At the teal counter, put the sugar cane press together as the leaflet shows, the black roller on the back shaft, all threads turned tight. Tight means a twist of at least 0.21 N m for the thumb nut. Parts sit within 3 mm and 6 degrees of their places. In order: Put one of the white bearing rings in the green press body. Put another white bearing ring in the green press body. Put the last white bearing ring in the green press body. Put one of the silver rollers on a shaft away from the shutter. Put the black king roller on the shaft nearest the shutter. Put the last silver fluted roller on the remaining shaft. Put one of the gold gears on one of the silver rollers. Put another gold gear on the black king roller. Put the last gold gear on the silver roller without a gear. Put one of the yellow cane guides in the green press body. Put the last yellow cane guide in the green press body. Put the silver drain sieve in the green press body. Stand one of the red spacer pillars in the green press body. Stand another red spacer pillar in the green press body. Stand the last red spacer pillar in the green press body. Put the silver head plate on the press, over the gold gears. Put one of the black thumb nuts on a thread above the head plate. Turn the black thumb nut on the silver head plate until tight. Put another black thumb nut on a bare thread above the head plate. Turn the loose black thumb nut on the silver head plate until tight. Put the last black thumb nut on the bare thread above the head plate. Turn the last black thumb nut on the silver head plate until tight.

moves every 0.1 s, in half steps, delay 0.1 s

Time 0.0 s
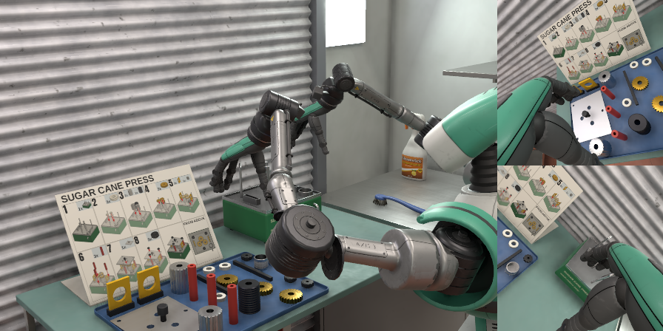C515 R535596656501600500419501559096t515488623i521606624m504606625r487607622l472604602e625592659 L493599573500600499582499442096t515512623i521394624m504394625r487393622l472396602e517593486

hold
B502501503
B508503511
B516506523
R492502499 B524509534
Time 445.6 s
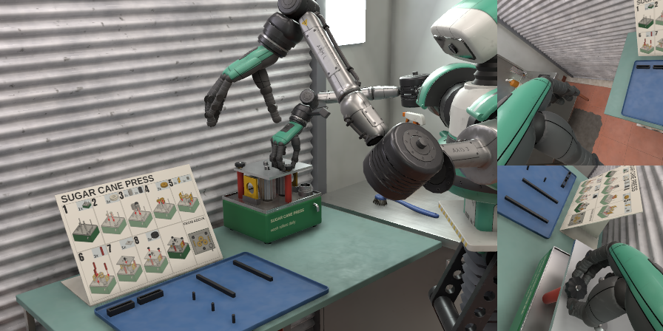C515 R525624714501600501407502463024t514527624i523568624m506565625r490540564l479539557e625564700 L495550529501600500600499493096t515512623i521394624m504394625r487393622l472396602e556559478

R499498496500590502500t503515496r500500497
R500500498500586502500l500500498e528482499
R499500496500580502500t503512497i500496499m500493497l500500499
R499498496500552502500t501504499i500499500m500498499r500500501
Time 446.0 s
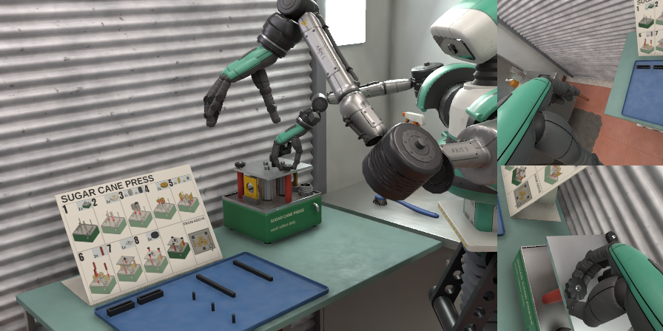C515 R525624713501600501402501522024t514527624i523568624m506565625r490540561l479540555e631559700 L495550529501600500600499493096t515512623i521394624m504394625r487393622l472396602e556559478

R497498496500516502500t500499500i500501500m500501500l500500501
R497498496500472502500i500501500m500501500
R500500498500438500500t501499500i500502500m500502500
R500500500500422500500t501499500
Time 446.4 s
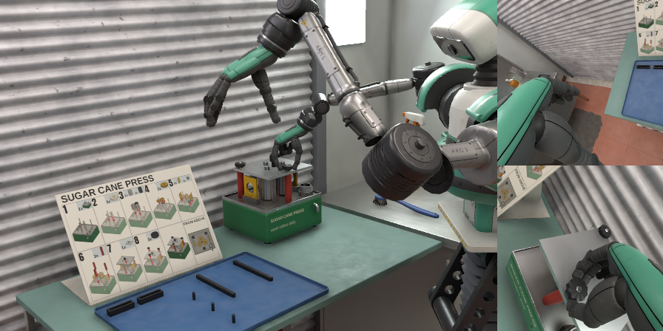C515 R525624713500600501401500511028t514524624i523569624m506567625r490540562l478540556e631559700 L495550529501600500600499493096t515512623i521394624m504394625r487393622l472396602e556559478

R498500500500414500500i499500500
R498500500500410500500i500499500
R498500500500402500500
R498500500500390500500i500499500e407544490
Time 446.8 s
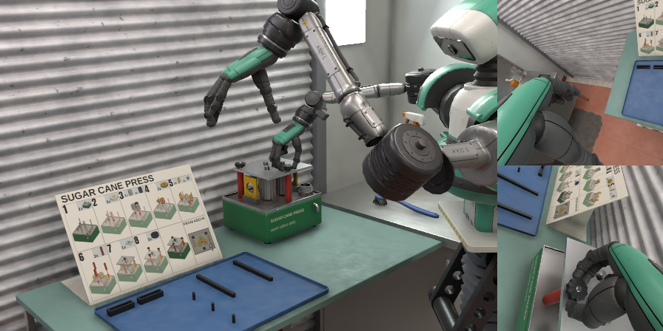C515 R525624713501600501413501451030t515523624i523569625m506567625r490540562l478540556e622566700 L495550529501600500600499493096t515512623i521394624m504394625r487393622l472396602e556559478

R498500500500382500500t500504501i500499501m500496501r500500504l501499504
R498500500502380500500i500498501
R500504500502394498500t500504500i500497500m500495500
R500502498499434496500t500502499i500499500m500498499
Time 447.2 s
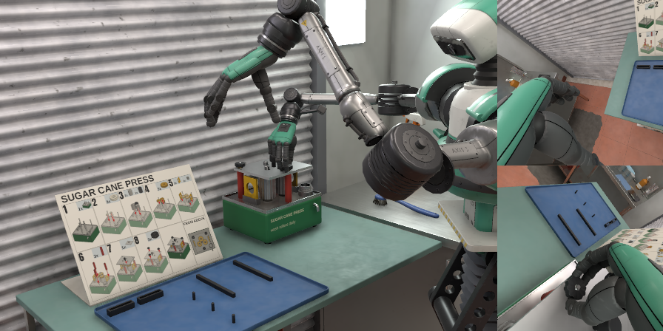C515 R525624713499600501474500403026t516526625i523568626m506565626r490540566l479539559e597573694 L495550529501600500600499493096t515512623i521394624m504394625r487393622l472396602e556559478

R502502500501484496500t500509498i500496499m500496498r500501499l500501499
R504502501502544498500t500516496i499494498m500494497r500500497l500500497
R507502503502588500500t500520495i499493498m500493497l501500497
R506500501500612500500t501517495m500495498r500500497l501501497
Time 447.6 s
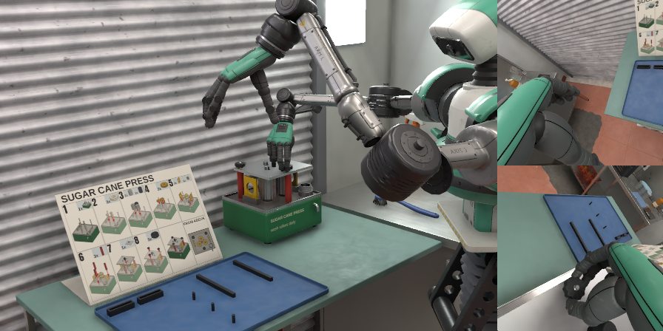C515 R525624713500600501456501410023t513527624i523567625m506563625r490540564l479539557e604573696 L494550529501600500600499493096t515512623i521394624m504394625r487393622l472396602e556559478

R504500499500620500500t504517495m500494497r500500497l501501497
R504500497500614502500i499493498m500493497
R501500496500604502500t506516496r500500497l500500498
R501500496500596502500l500500498
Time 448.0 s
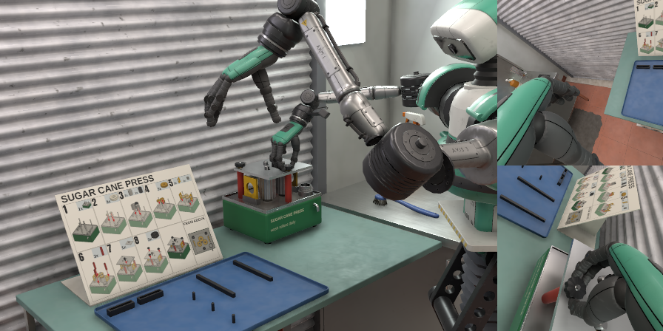C515 R525624714501600502406501466023t512528624i524567625m506564625r490540560l479540554e625563700 L495550529501600500600499493096t515512623i521394624m504394625r487393622l472396602e556559478

R501500496500590502500r500501497l500500498
R501500494500586502500
R499500494500574502500t504511497i499496499m500495498r500500499
R499500494500546502500t501502500i500499500m500499500r500499501l500500501
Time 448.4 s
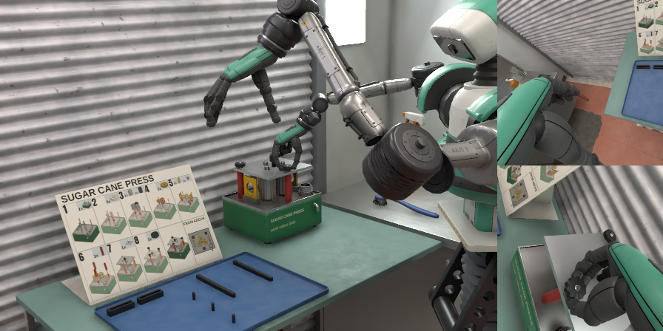C515 R526624714501600501403501524023t512527624i524567625m506564625r490541558l479540552e631558700 L495550529501600500600499493096t515512623i521394624m504394625r487393622l472396602e556559478

R497500494500508502500t500499500i500501500m500501500
R497500494500464500500t500499500i500502500m500501500
R499500496500432500500t501498500i500502500m500502500
R500500498500418500500t501498500i500503500m500502500
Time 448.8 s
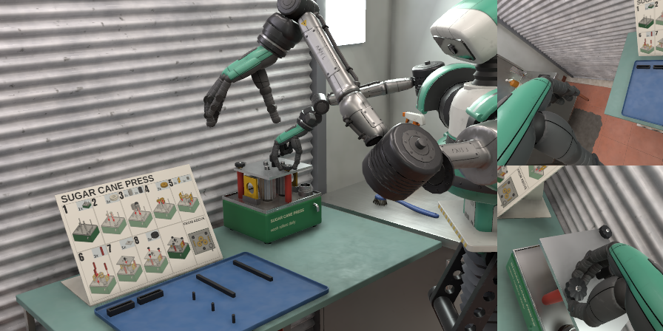C515 R525624713501600501400501508028t512525624i524569625m506566625r490540559l479540553e630559700 L495550529501600500600499493096t515512623i521394624m504394625r487393622l472396602e556559478

R500500500500412500500t501498500i500503500m500503500
R498500500500408500500t500498500i500501500
R498500500500400500500e431544498
R498500500500390500500i500498500
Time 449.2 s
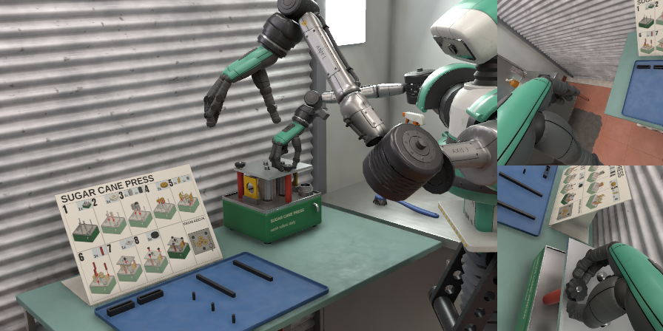C515 R525624713501600501415501447032t513523624i524571625m506569625r490540559l479540553e621566700 L495550529501600500600499493096t515512623i521394624m504394625r487393622l472396602e556559478

R496500501500382500500t502501500i500497500m500496500r500500507l500499506
R498504500500382500500t502501500e355534459
R498502500500400498500i500497500m500496500
R500500500502442498500i500499500
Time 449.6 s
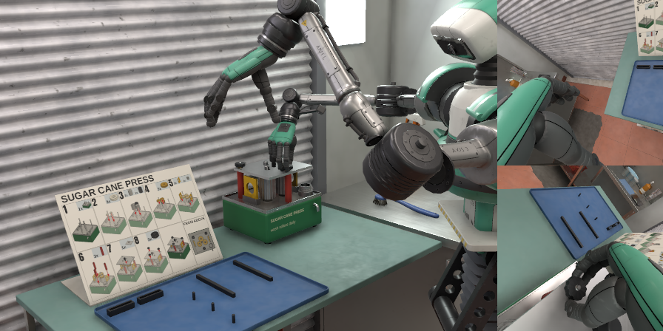C515 R525624713499600501469500405029t515524624i524569625m506566625r490539565l478539559e602573696 L495550529501600500600499493096t515512623i521394624m504394625r487393622l472396602e556559478

R502502500502496498500t500505499m500498499r500501500
R505502503502556498500t501512497i499497499m500496498r500500498l501501498
R507502503502596498500t501517496i499494499m500494498r500500497
R506500501500616500500m500495498l501501497
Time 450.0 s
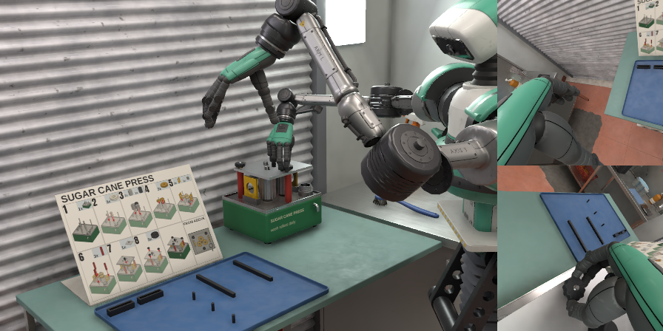C515 R524624713500600501453502412024t513527623i524567625m506563624r490540564l479540558e605572696 L494550529501600500600499493096t515512623i521394624m504394625r487393622l472396602e556559478

R504500499500618502500t504515497i499493499m500494498r500500497
R504500497500612502500m500493498r500500497l500500498
R503500495500602502500t505513497l500500498
R501500494498572502500t502506499i499497499m500497499r499500500l500500499
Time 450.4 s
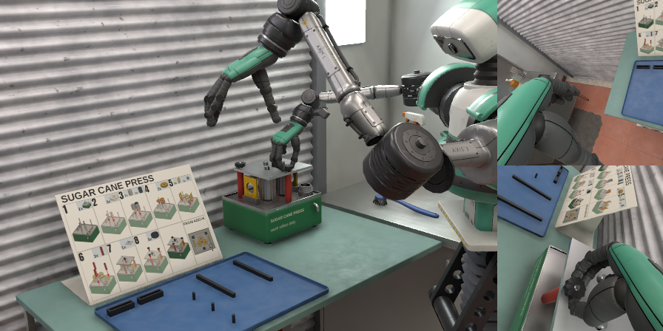C515 R525624714501600502405501470023t512527624i524567625m506563625r491540561l479540555e626563700 L495550529501600500600499493096t515512623i521394624m504394625r487393622l472396602e556559478

R501500494498534502500t500500499i500501500m500501500r500500502l500500501
Rt500499500i500502500m500502500
Rt501499500i500502500m500502500
Rt502498500i500503500m500502500
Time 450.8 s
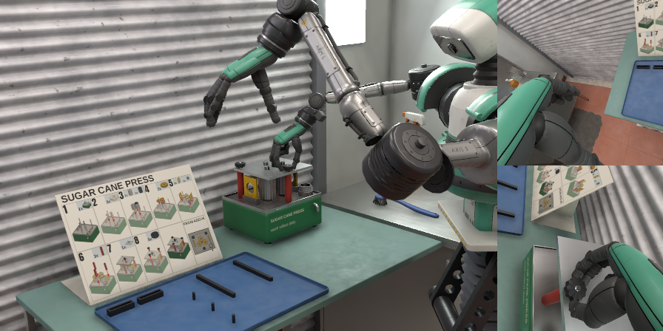C515 R525624713500600501401500484027t510525624i524568625m506566625r491540563l479540556e629561700 L495550529501600500600499493096t515512623i521394624m504394625r487393622l472396602e556559478

Rm500502500
Ri500501500
R500500500500490500500m500501499
R500500502500456500500
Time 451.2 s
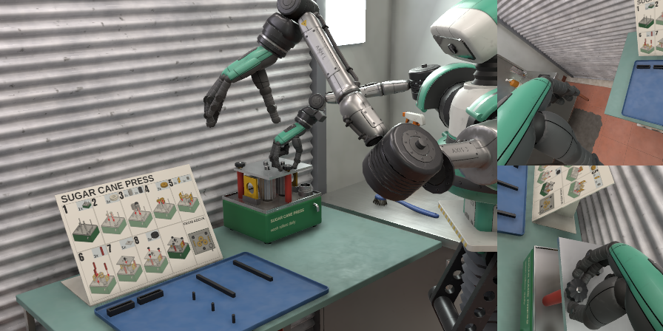C515 R525624713500600501402500482031t512523624i524570625m506568625r491540563l479540556e628561700 L495550529501600500600499493096t515512623i521394624m504394625r487393622l472396602e556559478

R498500502500420500500
R498500500500396500500t500501500
R498500500500386500500t503500501m500501501r499500503l500499504e393552482
R498502500502384498500t503503501i500496500m500498501
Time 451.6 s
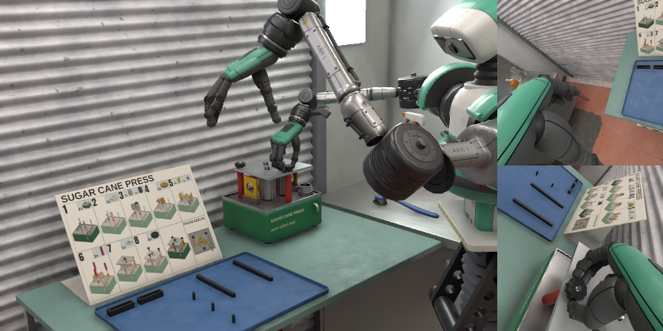C515 R525624713499600501432500426030t513524624i524570625m506568624r490540563l479540557e614570699 L495550529501600500600499493096t515512623i521394624m504394625r487393622l472396602e556559478

R498502500502386498500t502503501
R500502498500416498500t500504500i500499500m500496500
Rt499500500i500502500m500499500
R500502502502520498500t498506499i500499500m500499500l501500499
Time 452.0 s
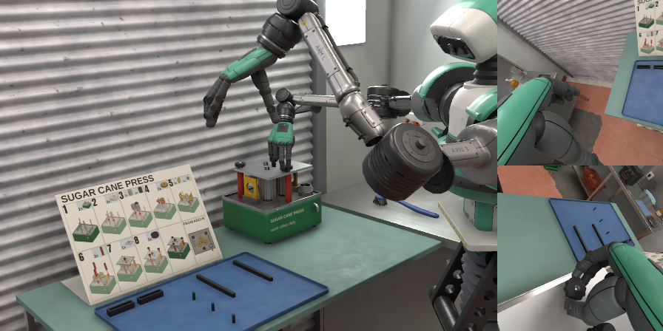C515 R525624713499600500483500401028t517525625i524569625m506566625r490540566l478539560e593573691 L494550529501600500600499493096t515512623i521394624m504394625r487393622l472396602e556559478

R502502502502570498500t499513497i499494499m500496499r500501498l501500497e596490540
R504502501502602500500t500519495i499491498m500493497r500500497
R506502499500612500500
R502500498498610500500t504517495i499491498m500492497r500500497l501500497
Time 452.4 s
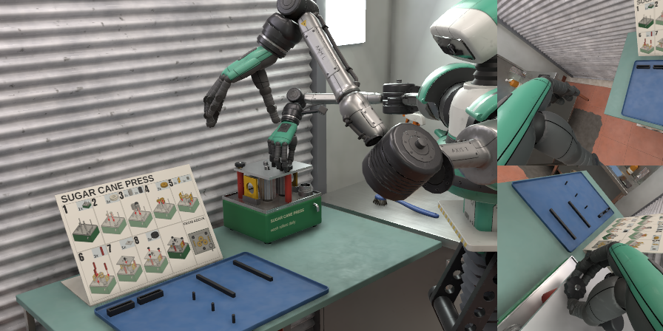C515 R525624714501600502431502427024t512527624i524567625m506565625r490540563l479539557e614569699 L495550529501600500600499493096t515512623i521394624m504394625r487393622l472396602e556559478

R501500496498608502500t506517495r500500497
R501500496500602502500
R501500496500592502500t507517495i498493498r500501497l500500498
R501500496500582502500t506514497i499494499m499494498r500500498
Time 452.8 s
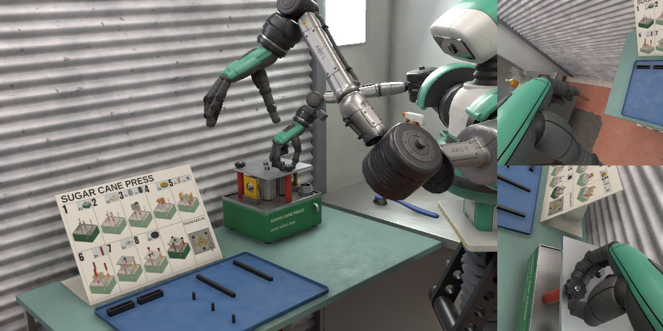C515 R525624714501600501402501481024t512527624i524566625m507565625r490540561l479539555e627562700 L495550529501600500600499493096t515512623i521394624m504394625r487393622l472396602e556559478

R499500494500554502500t502505499i500498499m500498499r500500499l500500499
R499500494500524502500t499500500i501500500m500501500r500500502l500500501
Rt500499500i500501500r500500502
Rt501498500i500502500m500502500
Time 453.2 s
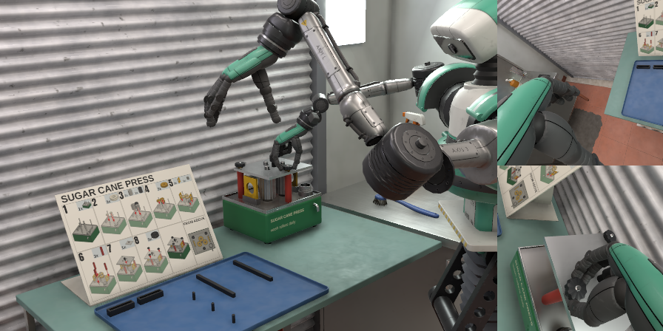C515 R525624713500600501401500512026t511526624i525568625m507566625r490540561l478539554e631559700 L495550529501600500600499493096t515512623i521394624m504394625r487393622l472396602e556559478

Rt501498500i500503500m500502500
Rt501498500i500503500m500503500
Rt501498500i500503500
R500500500500486500500m500501500
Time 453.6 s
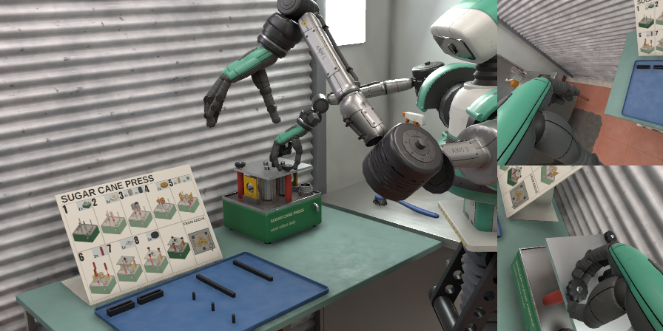C515 R525624713500600501401500512032t512523624i524570625m507569625r490540561l478539555e631559700 L495550529501600500600499493096t515512623i521394624m504394625r487393622l472396602e556559478

R500500502500456500500i500502500
R498500502500430500500
R498500502500414500500
R498500500500402500500t499501500i500498500
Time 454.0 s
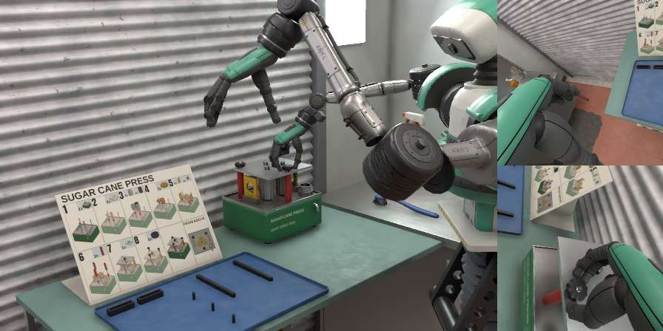C515 R525624713500600501404501471034t513522624i524572625m507569625r490540561l478539555e627562700 L495550529501600500600499493096t515512623i521394624m504394625r487393622l472396602e556559478

R498500500500394500500
R498500500500392500500m500501500l501500501
R498502500500392498500t501500500r500500502l501500502e377538469
R498502500502396498500t503501500i499500500m500499500r500500505l500500505
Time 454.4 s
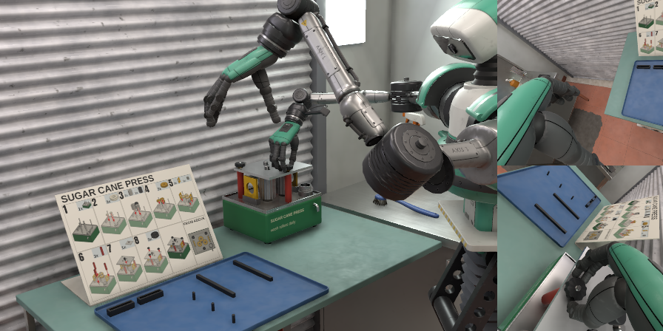C515 R525624713499600501448500414032t513524624i524570625m507570625r490540562l479539556e607572697 L495550529501600500600499493096t515512623i521394624m504394625r487393622l472396602e556559478

R498500500502426498500t502504500i499497500m500496500l500500504
R500502498500466498500
R502502502502492498500m500496500
Rt500499500i500497500m500496500
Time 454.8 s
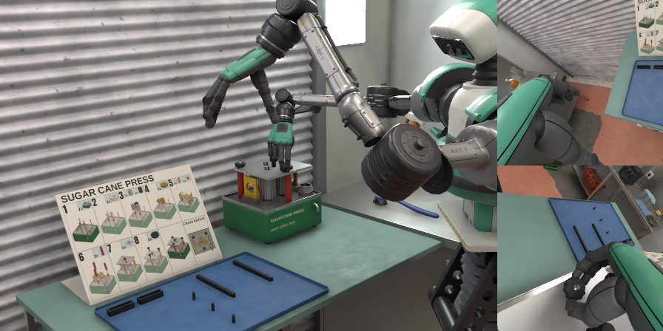C515 R525624713499600500479500402027t515525624i524568625m507566625r490540566l479539559e594573692 L494550529501600500600499493096t515512623i521394624m504394625r487393622l472396602e556559478

Ri500501500m500495500
Rt501509498i500497499m500496498r500501499l500500499
Rt502523494i499491498m499492496r500500497l500500498
R502502502500502498500t503530490i498487497m499488495l501500497
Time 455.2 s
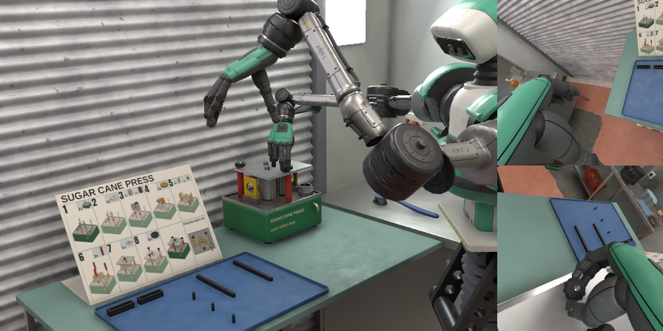C515 R525624713500600501479501402025t515526624i524567625m506564625r490540565l478539559e594573692 L495550529501600500600499493096t515512623i521394624m504394625r487393622l472396602e556559478

R502500502500518500500t504531489i498486496m499487494r500500497
R502500500500538500500t504531488i498485495m500486494r500500497l501501497
R504500499500552500500r500500497
R502500498500554500500t506530488r500500497l500500498
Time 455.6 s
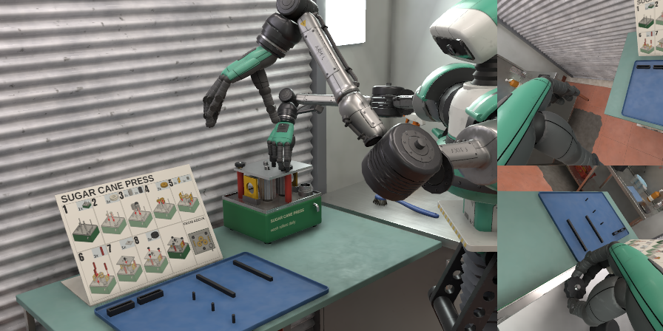C515 R525624713500600501459501409022t512528624i524566625m506564624r490540561l479540555e602573696 L495550529501600500600499493096t515512623i521394624m504394625r487393622l472396602e556559478

R502500498500548500500r500500497l500500498
R502500498500540502500
R502500498498534502500r500501498l500501498
R502500498498532500500
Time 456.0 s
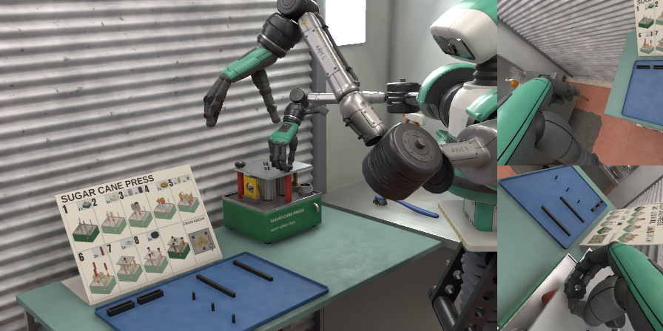C515 R525624714500600501435501424022t512528624i524566625m507564625r490540558l479540553e613570699 L495550529501600500600499493096t515512623i521394624m504394625r487393622l472396602e556559478

R501500496500532500500
R501500496500532500500t509530488r499501499l500501499
R501500496500532500500
R501498496500532500500
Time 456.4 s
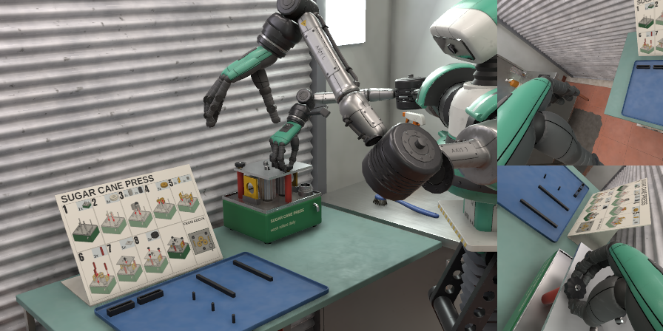C515 R525624714500600501420501440022t512528624i524566625m507564625r490541557l478541552e619567700 L495550529501600500600499493096t515512623i521394624m504394625r487393622l472396602e556559478

R501498496500532500500r500501499
R501500496498532500500
R501498494498534502500
R501498494500534502500t510531488r500501499
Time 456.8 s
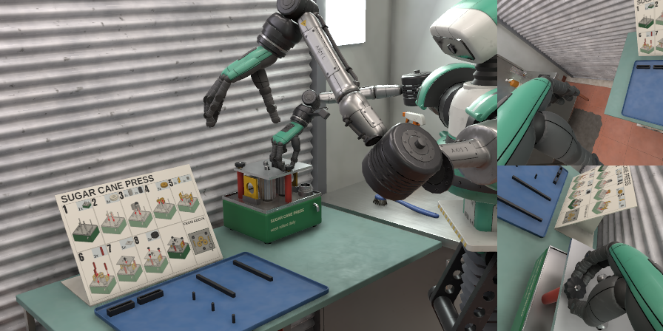C515 R525624714500600501409500459022t512528624i524566625m507564625r490542556l478541551e624564700 L495550529501600500600499493096t515512623i521394624m504394625r487393622l472396602e556559478

R501498494500532500500
R499498494500530500500
R499498494500522500500
hold
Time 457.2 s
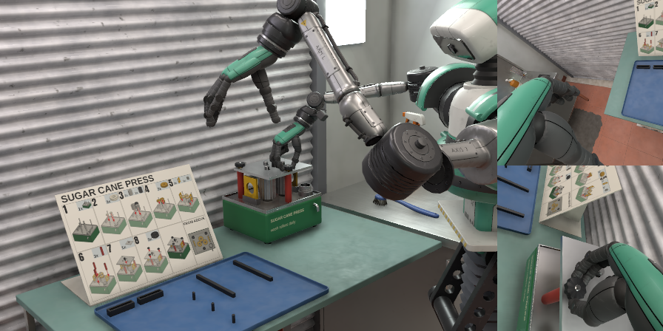C515 R525624714500600501403501477022t512528624i524566625m507564625r490543556l478541551e628562700 L495550529501600500600499493096t515512623i521394624m504394625r487393622l472396602e556559478

Rt512531487
hold
hold
hold
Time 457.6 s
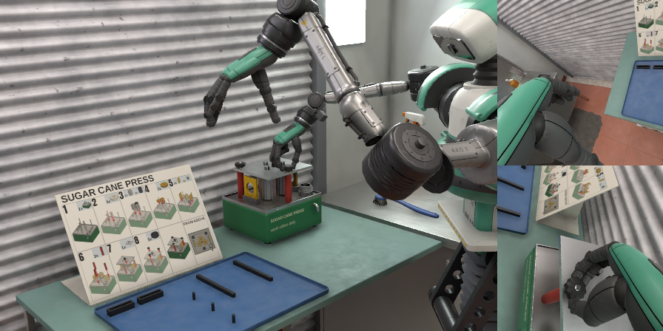C515 R525624714500600501402501478022t513528624i524566625m507564625r490543556l478541551e628561700 L495550529501600500600499493096t515512623i521394624m504394625r487393622l472396602e556559478

R499498494498512500500
R499498494498522500500
R499498494500526500500
R499498492500526502500t513531487i497485495
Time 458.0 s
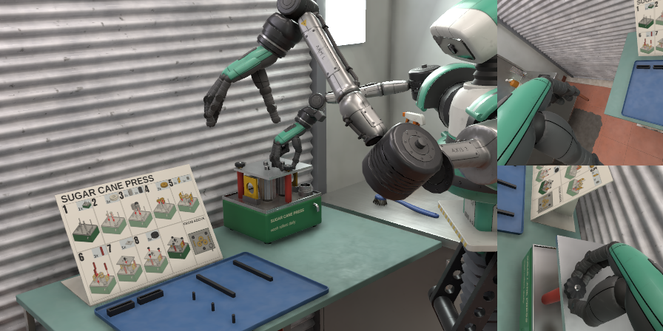C515 R525624714500600501401501489022t513528624i524566625m507564625r490543556l478541551e629560700 L495550529501600500600499493096t515512623i521394624m504394625r487393622l472396602e556559478

R499498494500526502500
R499498494500524500500
R497498492500516500500
hold
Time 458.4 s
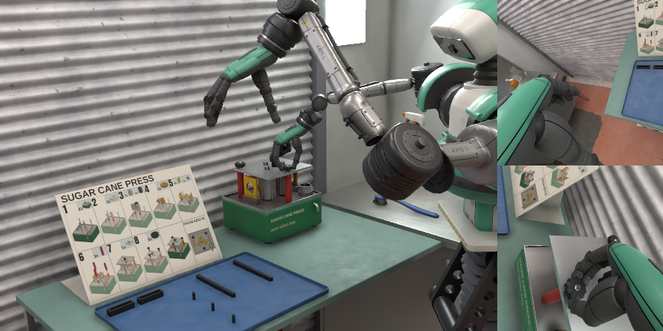C515 R525624714500600501400500503022t512528624i524566625m507564625r490543556l478541551e630559700 L495550529501600500600499493096t515512623i521394624m504394625r487393622l472396602e556559478

hold
Rt515532487
hold
Rt508517495i498492498m499493497
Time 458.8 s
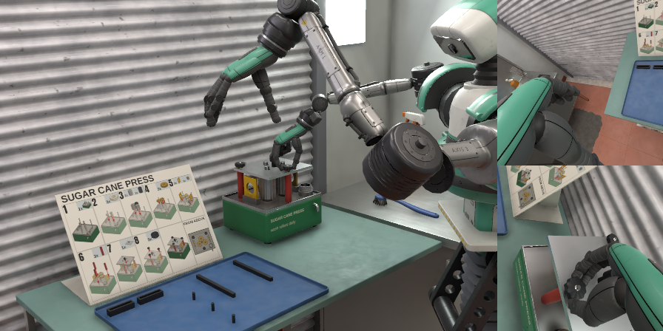C515 R525624714500600502400500504022t513528624i524566625m507564625r490543556l478541551e631559700 L495550529501600500600499493096t515512623i521394624m504394625r487393622l472396602e556559478

Rt499500500i500499500m500499500
Rt500499500i500501500m500501500
Rt501499500i500502500m500502500
R499500496t502499500i500503500m500502500
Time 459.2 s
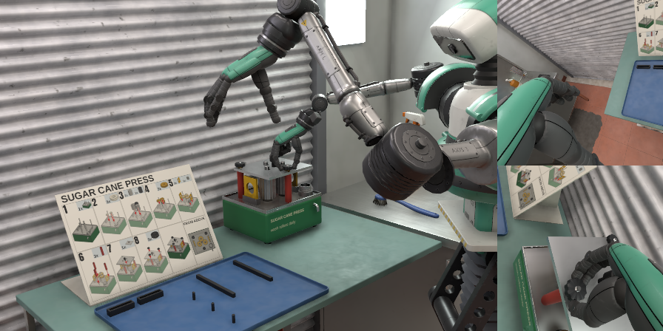C515 R525624713500600501400500504027t510525624i524568625m506566625r490543556l478541551e630559700 L495550529501600500600499493096t515512623i521394624m504394625r487393622l472396602e556559478

Rt502499500i500503500m500503500
R499500496498484500500t502497500i500503500m501504500
R500500498500454500500t503497500i500501500
R500500500500428500500i500499500m500501500
R498500502500410500500t501498499
